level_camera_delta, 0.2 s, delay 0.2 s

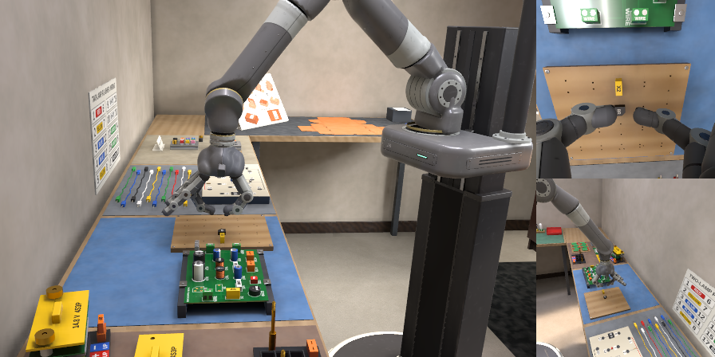R -108 447 1177, -4 100 0, -100 -4 -4, 19, tips 0 -23 158, 30 123 159, 0 19 160, -30 125 157. Base. Camera 518, 1 29 96, 100 -3 0

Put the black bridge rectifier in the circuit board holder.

R503547539500492499501t500500500i500502498m500501500r500500500 B500500500
